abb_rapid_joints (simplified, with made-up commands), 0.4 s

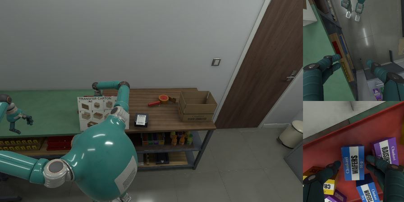R joints 70 80 -72 82 95 -75 1, 480 -457 38, 0 1 -100, 96 28 0, 61, tips 0 -39 146, 12 38 147, -12 38 146. L joints 110 53 -71 80 107 -104 -22, 499 148 299, -1 0 -100, -25 97 0, 61, tips 0 40 146, 12 -39 146, -12 -39 146. Torso joints 482. Base. Camera -522 313 1135, 36 -66 -66, -86 -51 4
T_ROB_R: MoveAbsJ [69.6,80.0,-71.7,81.9,95.4,-75.4,0.8], v10, fine, tool0;
T_ROB_R: g_MoveTo 60.6;
T_ROB_R: Set_thumb [0.0,-39.5,145.7];
T_ROB_R: Set_index [11.5,38.1,146.6];
T_ROB_R: Set_middle [-11.5,38.4,146.4];
T_ROB_L: MoveAbsJ [109.8,52.9,-71.5,79.8,107.4,-103.5,-21.8], v10, fine, tool0;
T_ROB_L: g_MoveTo 61.1;
T_ROB_L: Set_thumb [0.0,39.5,145.7];
T_ROB_L: Set_index [11.5,-38.6,146.5];
T_ROB_L: Set_middle [-11.5,-38.7,146.2];
Set_torso [481.6];
Set_base [0.0,0.0,0.0];

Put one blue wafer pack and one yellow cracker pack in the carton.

T_ROB_R: MoveAbsJ [68.5,79.2,-71.9,81.3,94.8,-74.0,0.7], v40, fine, tool0;
T_ROB_R: g_MoveTo 61.2;
T_ROB_R: Set_thumb [0.0,-39.7,145.8];
T_ROB_R: Set_index [11.5,38.5,146.6];
T_ROB_L: Set_thumb [0.0,39.6,145.8];
T_ROB_L: Set_index [11.5,-38.9,146.5];
T_ROB_L: Set_middle [-11.5,-39.0,146.2];
Set_base [-0.1,0.0,0.0];
